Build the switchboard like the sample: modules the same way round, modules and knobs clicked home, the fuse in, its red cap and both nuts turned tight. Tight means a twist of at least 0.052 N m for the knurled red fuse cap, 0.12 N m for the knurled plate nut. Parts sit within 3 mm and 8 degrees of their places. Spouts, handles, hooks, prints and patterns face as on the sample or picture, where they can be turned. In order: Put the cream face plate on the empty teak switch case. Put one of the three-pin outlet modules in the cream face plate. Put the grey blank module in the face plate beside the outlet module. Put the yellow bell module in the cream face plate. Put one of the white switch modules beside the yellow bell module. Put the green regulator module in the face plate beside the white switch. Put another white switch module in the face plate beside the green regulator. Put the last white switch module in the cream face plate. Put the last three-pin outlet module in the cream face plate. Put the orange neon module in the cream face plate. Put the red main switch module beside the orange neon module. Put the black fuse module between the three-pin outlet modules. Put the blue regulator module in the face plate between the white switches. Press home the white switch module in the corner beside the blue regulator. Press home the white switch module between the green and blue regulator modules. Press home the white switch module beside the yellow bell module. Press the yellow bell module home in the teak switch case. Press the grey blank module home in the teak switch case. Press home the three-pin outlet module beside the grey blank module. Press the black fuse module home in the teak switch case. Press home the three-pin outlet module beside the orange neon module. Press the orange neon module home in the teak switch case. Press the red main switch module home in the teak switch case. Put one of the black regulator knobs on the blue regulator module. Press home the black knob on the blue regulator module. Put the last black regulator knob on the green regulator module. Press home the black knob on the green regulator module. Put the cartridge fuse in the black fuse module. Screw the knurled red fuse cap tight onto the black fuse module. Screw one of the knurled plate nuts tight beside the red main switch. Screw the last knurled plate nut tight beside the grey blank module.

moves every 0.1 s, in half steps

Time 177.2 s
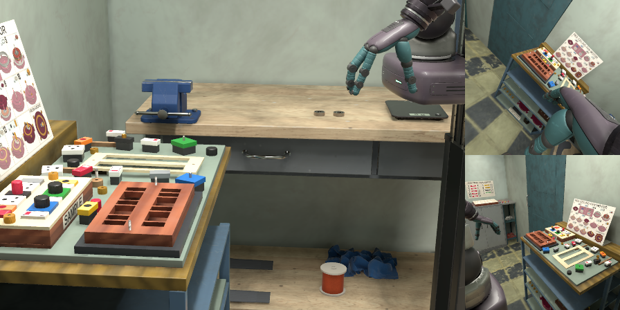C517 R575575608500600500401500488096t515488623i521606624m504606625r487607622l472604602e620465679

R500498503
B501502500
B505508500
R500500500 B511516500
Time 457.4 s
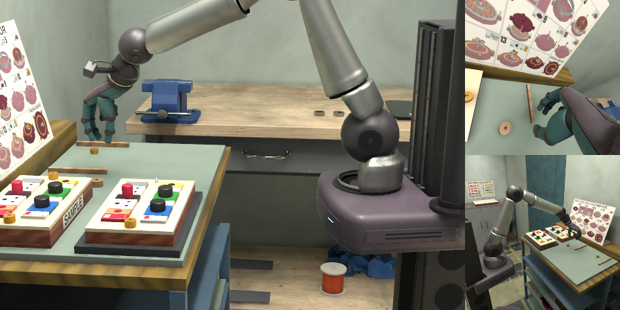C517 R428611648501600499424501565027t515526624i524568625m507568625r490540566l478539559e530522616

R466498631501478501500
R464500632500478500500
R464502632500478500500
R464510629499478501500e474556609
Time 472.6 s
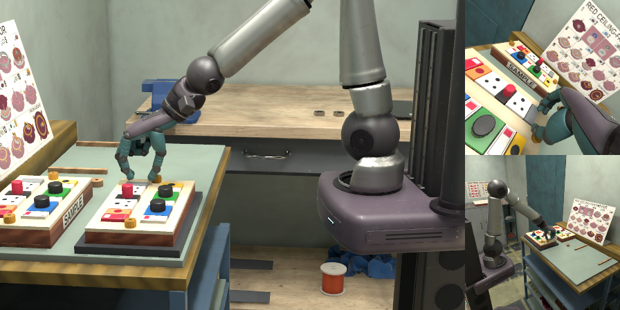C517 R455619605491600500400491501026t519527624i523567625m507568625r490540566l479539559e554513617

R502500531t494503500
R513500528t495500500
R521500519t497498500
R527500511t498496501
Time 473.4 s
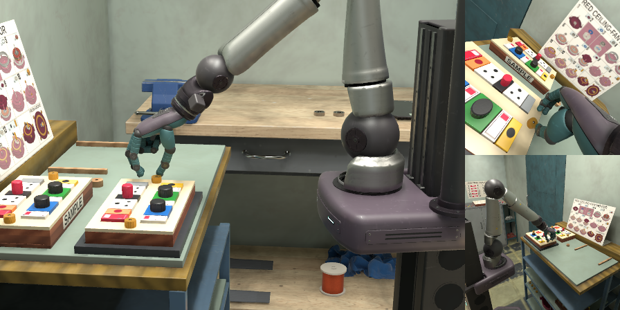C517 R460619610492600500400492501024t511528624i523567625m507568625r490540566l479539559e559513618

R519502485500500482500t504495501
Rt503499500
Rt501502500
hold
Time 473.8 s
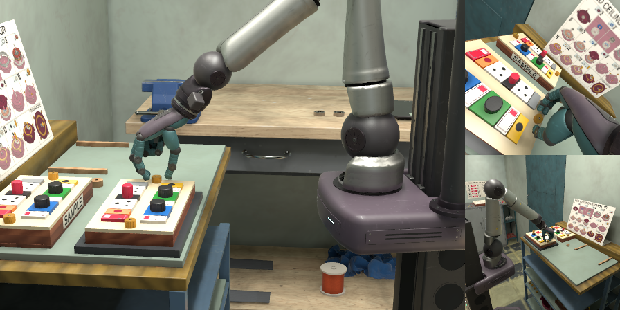C517 R463619608500600501400500501028t515524624i523567625m507568625r490540566l479539559e559513619

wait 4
R500500503
hold
hold
hold
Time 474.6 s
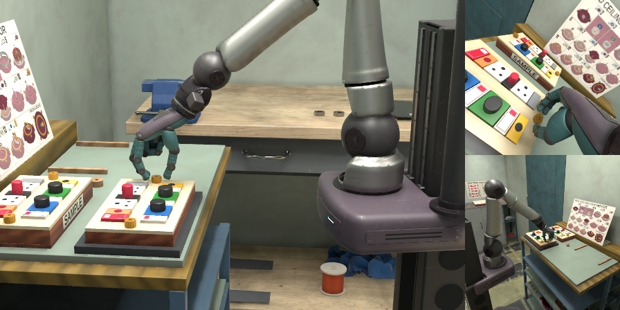C517 R463619608500600500400500501026t515526624i523567625m507568625r490540566l479539559e559513619

R494498497499500510500
R488496492500500518500
R482496487
R479498484499500510500
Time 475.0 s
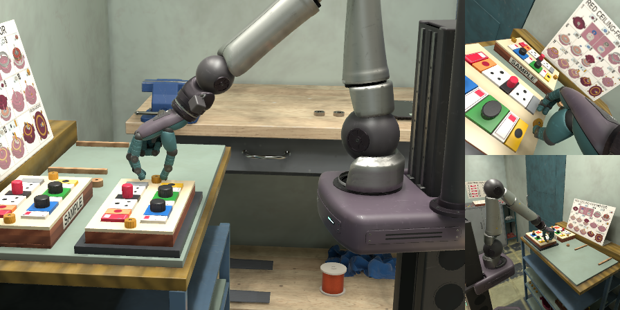C517 R460619606493600500400493501029t514523625i523567625m507568625r490540566l479539559e559513617

R473498489
R471500496t501505499
R472500507t501509499
R475500515t501513498
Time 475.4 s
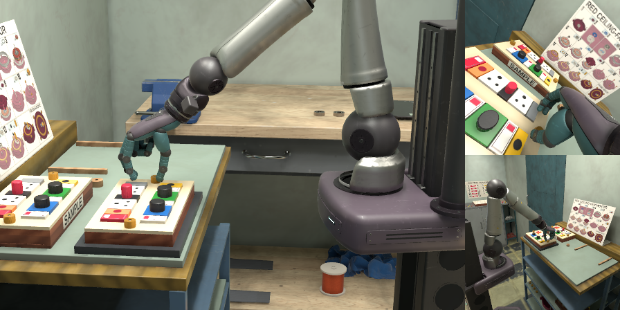C517 R456619605492600500400492501038t517515625i523567625m507568625r490540566l479539559e555513617

R481500524t500516498
R487500529t498520497
R497500533t495523497
R503500532t492526496
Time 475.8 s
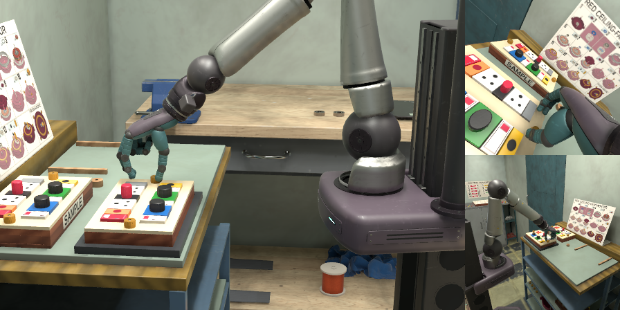C517 R456619608492600500400492501038t526514625i523567625m507568625r490540566l479539559e555514619

R513500528t491528495
R517502523t486528494
R522502514t484527494
R522504506503500500500t482524494
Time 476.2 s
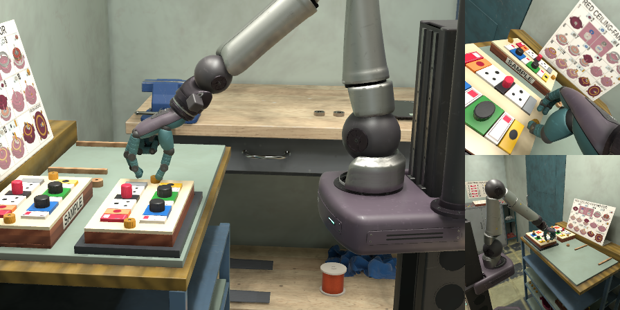C517 R459619609492600499400492501024t528528624i523567625m507568625r490540566l479539559e558513619

R521502500502500491500t480521494
R515502498502498483500t481516494e504500517
R510500501501498484500t479512494e498502523
Rt482507495
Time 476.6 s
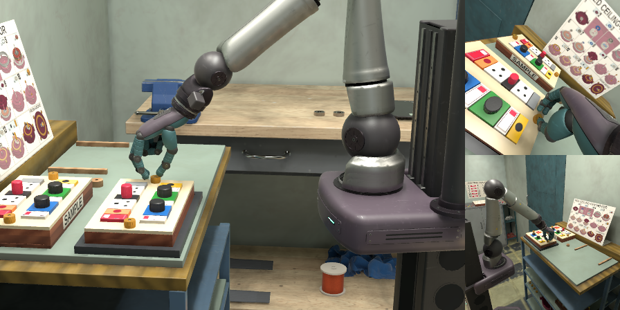C517 R462619608499600500400499501011t508542620i523567625m507568625r490540566l479539559e559513620

Rt488502498
Rt504489504
Rt511484506
Rt511486505
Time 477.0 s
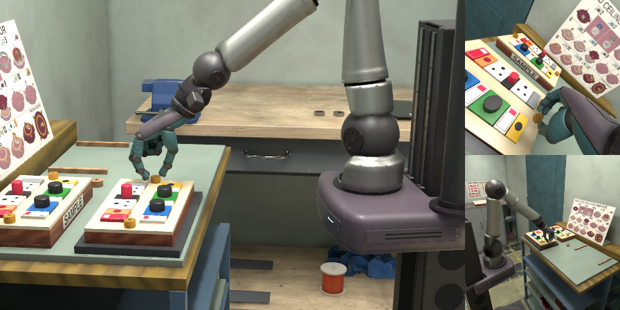C517 R462619608500600500400500500020t511532623i523567625m507568625r490540566l479539559e559513621

Rt507492503
Rt503496501
R500498500500496500500
R501496499500488500500
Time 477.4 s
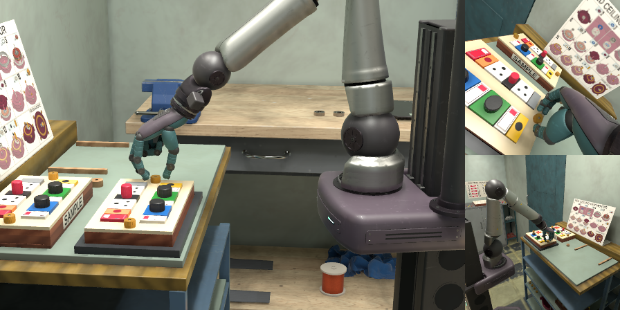C517 R462619608500600500400500499026t515526624i523567625m507568625r490540566l479539559e559513621

R501496499500474500500
R501498501500458500500
R501500501499434499500
R500498503499414499500e483580701
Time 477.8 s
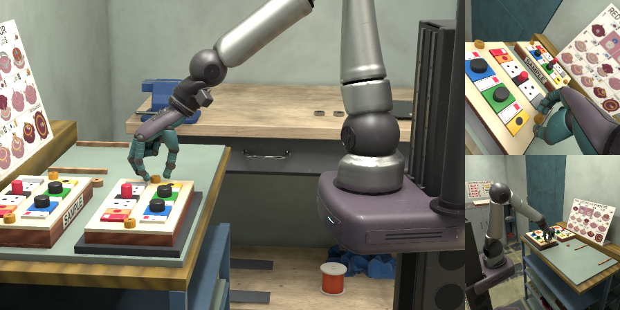C517 R462619607501600501404501471026t515526624i523567625m507568625r490540566l479539559e558516633

R500496503499400501500
R500496506499392501500
R500496503499388501500
R500498503499390501500
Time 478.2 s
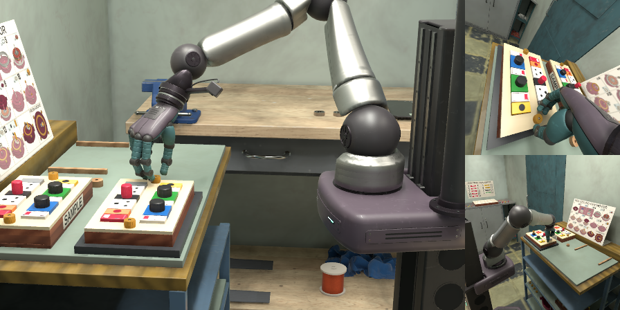C517 R462619608500600500440501420026t515526624i523567625m507568625r490540566l479539559e552537668

R501500501499404501500
R501502501500422500500t500501500
R503506500500440500500t500506499i500497499m500497499r500500499
R501510499500454500500t500504500i500496500m500496500r499500500
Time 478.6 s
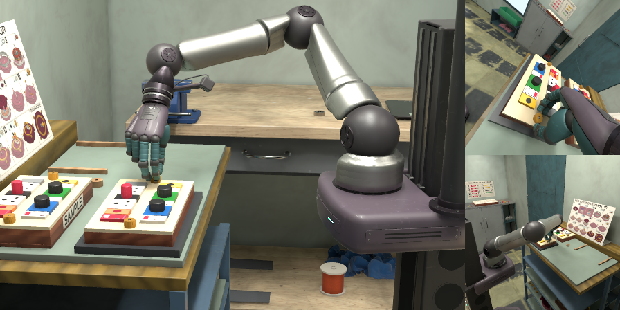C517 R462619608500600500481500402022t515529624i523566625m507566625r490540566l479539559e541555678

R501510499500470500500t500504500i500495500m500495500e469536507
Rt500503500m500496500
Rt500503500i500495500m500496500
R503502500501498499500t500504500i500499500m500496501
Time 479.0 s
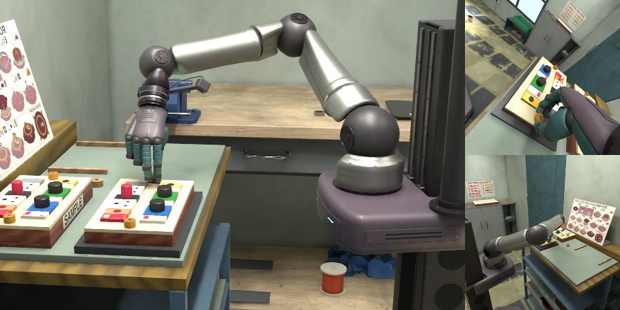C517 R462620608500600500490500400014t515532624i524562626m507561625r490540566l479539559e538559679

Rt500499500m500496500
Rt501507498i499496499m500498499r500500499
Rt502516494i499490497m499494496r500500497l500500498
Rt503525490i498487495m499490494
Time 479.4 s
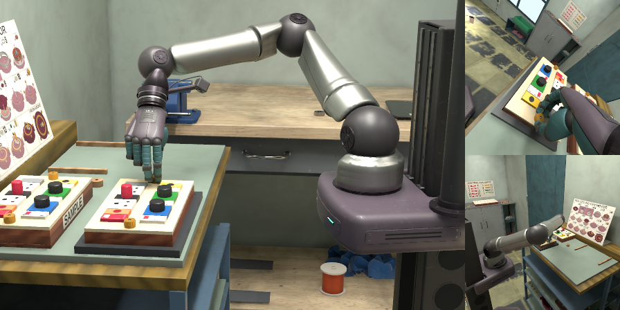C517 R462621608500600500491500400011t515534624i524560625m506560624r490540564l479539558e537559679

R503500500499508501500t502521492i498489496m499491496r500500497l501500497
R503498500499522501500t502515495i498492497m500494497r500500497
R503498500500544500500t503516494i498491497l501501498
R501498499500572500500m500493497r500500497l500500498
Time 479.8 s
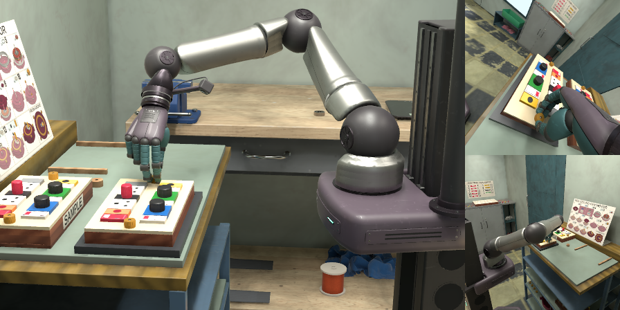C517 R462621608500600500475500403011t514534623i524560625m506560624r490540561l479540556e540557679

R501498499500592500500t503515495i499492497m500493497l500500498
R503498497501604501500t504517494i498490497m500492497r500501497l500500498
R503498500500596503500t504515495i499492497m499493497r500501497l500501498
R503498500500574503500t506518494i498491497m499492497l500501498
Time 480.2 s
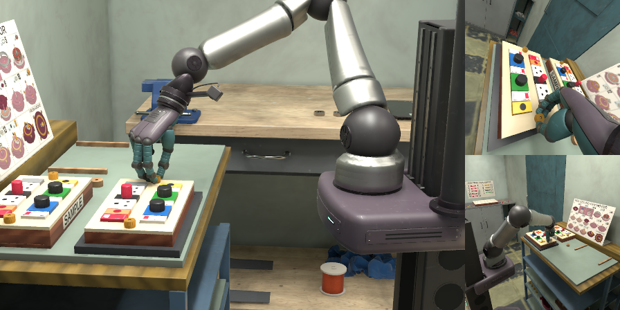C517 R462621608500600500427500431011t512534623i524559625m506561625r490540558l478540553e552537667

R501498501499552501500t507520493i498490497m499490496r500501498l500501498
R500498500499540501500t508523491i498490496m499488494
R500498500500536500500t509523491r500502499l500501499
R501498499500536500500
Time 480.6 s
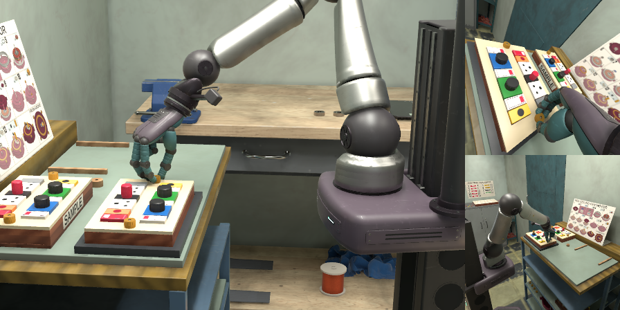C517 R462621608500600500413500451009t511535623i524558625m505560624r490542556l478541551e556526654

R500498500500534500500t510522491m500489495
R500498500500530500500
R500498500500526500500
R500498500500522500500
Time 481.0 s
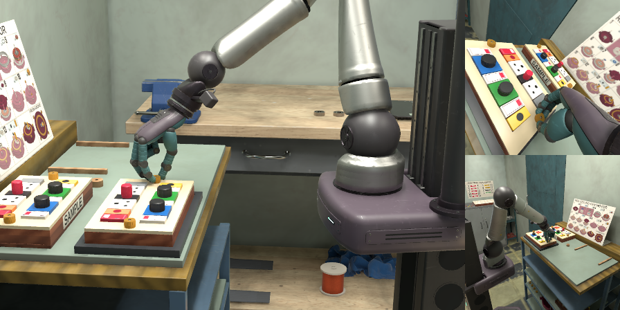C517 R463621608500600500405500467009t511535623i524558624m505560624r490543556l478542551e557520642

R500498500500522500500t511522491
R500498500501522501500
R500498500501522501500
R501500501500498500500t513522491i497490496
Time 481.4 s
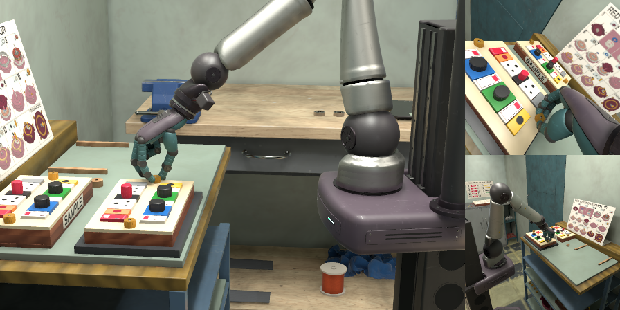C517 R463621608500600500402500479009t511535623i524558624m506560624r490543556l478542551e558516633

hold
hold
hold
hold
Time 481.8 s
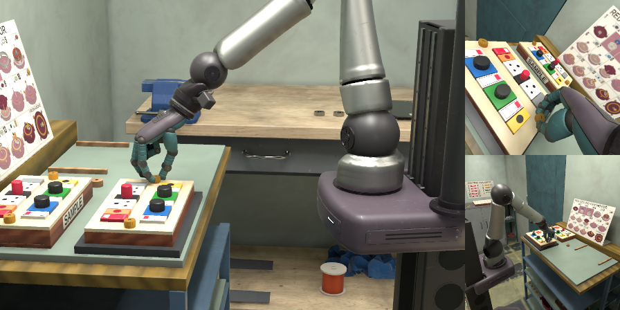C517 R463621608500600500403500474009t512535623i524558624m505560624r490543556l478542551e557517636

R501500499500518500500
R501500499500538500500t513522491
R501500499500552500500
R501500499500554500500
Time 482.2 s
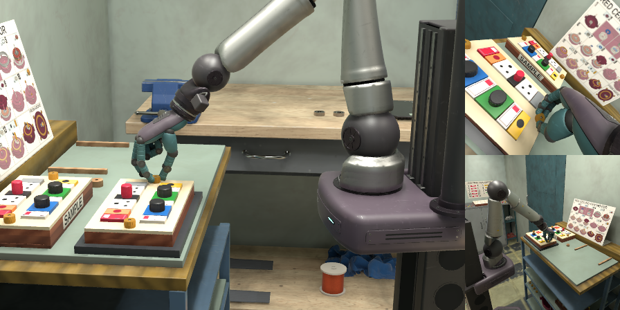C517 R462621607500600500400500494008t512535623i524557624m506560624r490543556l478542551e558514625

R500498500500546500500t514523491
R501498501500538500500
R501498501500524500500
Rt515523490m500488494
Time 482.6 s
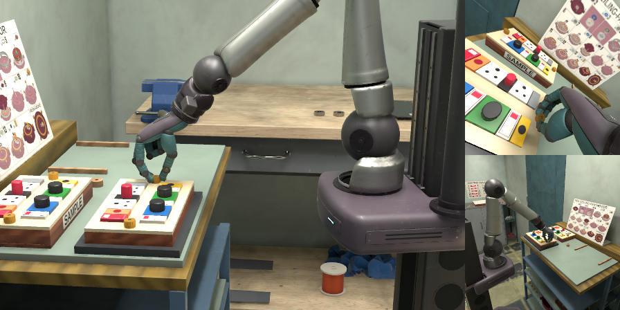C517 R462621607500600500401500513008t512535623i524557624m506561624r490543556l478542551e558513615

R500498503500506500500
hold
hold
hold
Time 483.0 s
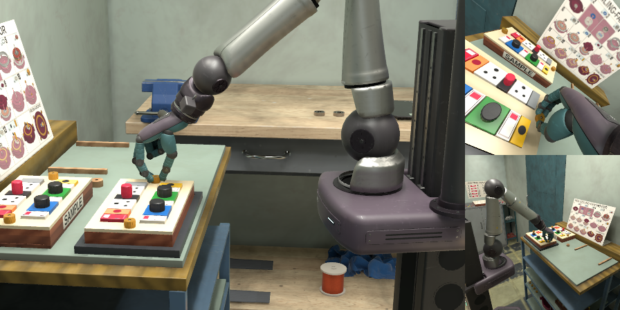C517 R462621607500600500401500515008t512535623i524557624m506561624r490543556l478542551e558513615

R501498501500520500500
R500498500500540500500
R500498500500552500500e487502488
R499498501500554500500t516523491m499486494
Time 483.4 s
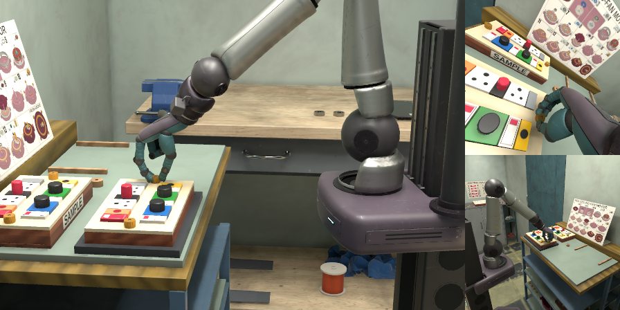C517 R462621607500600500406500534009t512535623i524557624m506561624r490543556l478542551e557513613

R499498501499548501500
R500498503500540500500
R500498503500526500500
hold
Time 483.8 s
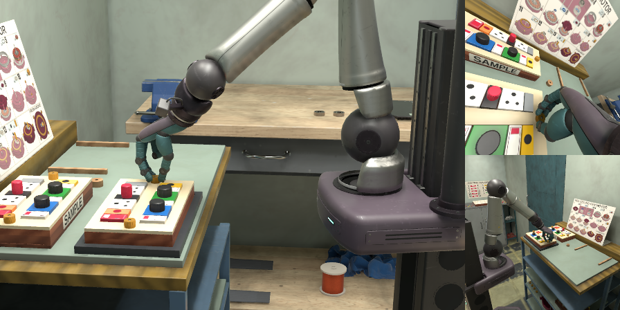C517 R462621607500600500415500552009t511535623i524556624m506561625r490543556l478542551e554513612

hold
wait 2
R502496504500498500500t509512496i498496499m500492497
R500494506500494500500t499500500i500501500m500499500
R500492506500490500500t500498500i500502500m500502500
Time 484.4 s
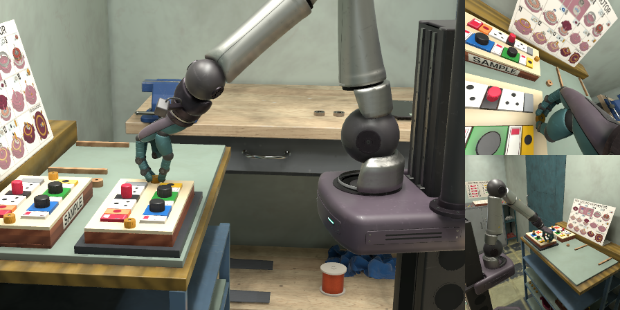C517 R462621607500600500414500552010t512534624i524556624m506562625r490543556l478542551e554513612

R502490507500486500500t500496500i501505500m500504500
R503486506500488500500t502494500i500508501m500507500r500499502l500499501
R503484503500490500500t503494500i500510501m500504500r500497503l500500503
R501482501t503496500r500498506l500499503
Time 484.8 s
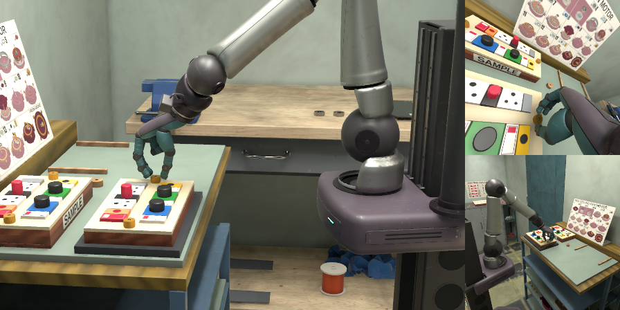C517 R462619608500600500411500546024t512527624i524564625m506568625r490541558l478541552e556513612

R501478501t502499500i500503500r500499504l501498506
R501472501r500500503
R503464500r500500502l500500503
R514464499500492500500r500500502l500500502
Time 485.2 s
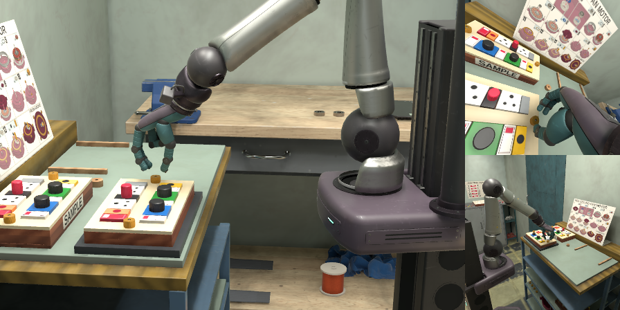C517 R462614608500600500411500545026t514526624i524567625m506568625r490540563l478539558e560512612

R528462499500484500500t501493500i500507500m500507500r500500502
R550454499499470499500t501483500i500517500m500517500r500500502
R566442495499460499500r500500502l501500501
R573428496500454500500i500510500
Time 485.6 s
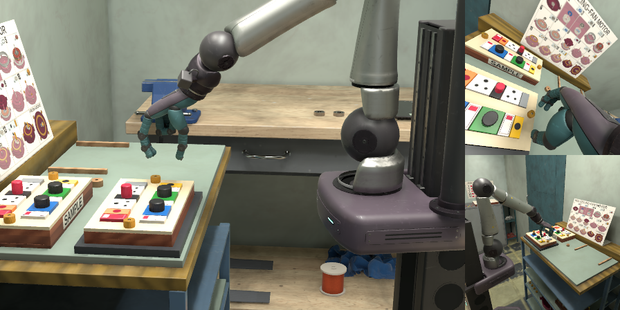C517 R469607607501600500405501532053t515513624i524581625m506582625r490540565l478539559e573512607

R573420493499454501500t500496500e622514470
R555428493499464501500
R535446494499476501500
R517468499500488500500
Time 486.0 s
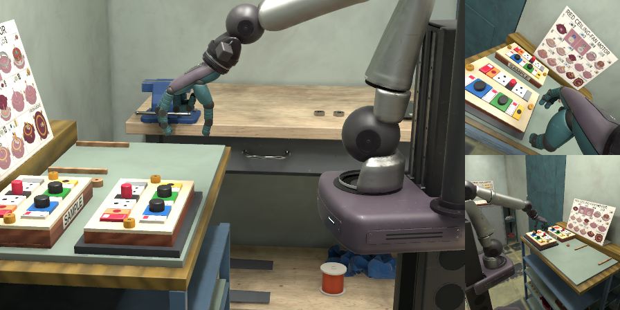C517 R479595606500600500401500510060t515509624i524584625m506585625r490540566l479539560e590514603

hold
hold
hold
hold
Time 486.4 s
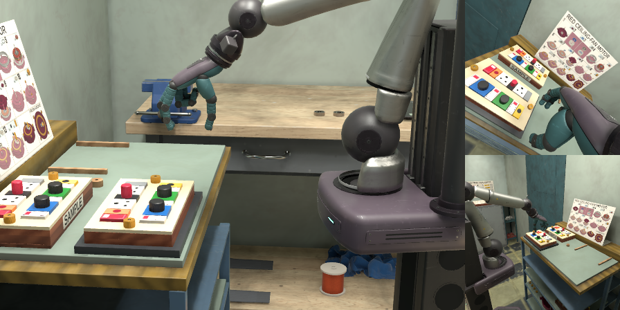C517 R480593606500600500400500508060t515509624i524584625m506585625r490540566l479539560e592514603

hold
hold
hold
hold
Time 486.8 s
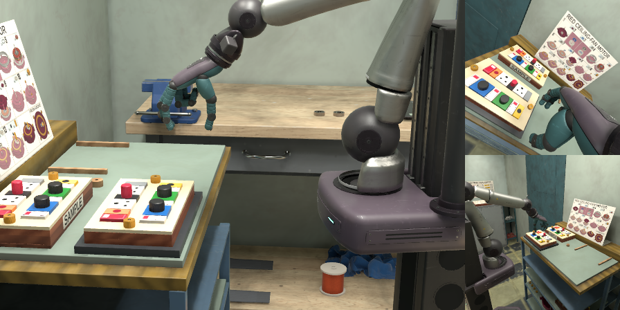C517 R480593606500600500400500508060t515509624i524584625m506585625r490540566l479539560e592514603

hold
hold
hold
hold
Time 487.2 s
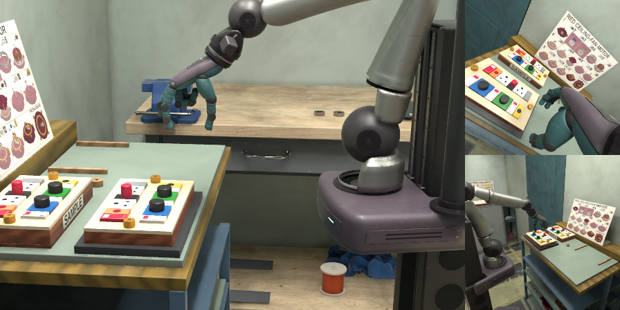C517 R480593606500600500400500508060t515509624i524584625m506585625r490540566l479539560e592514603

done
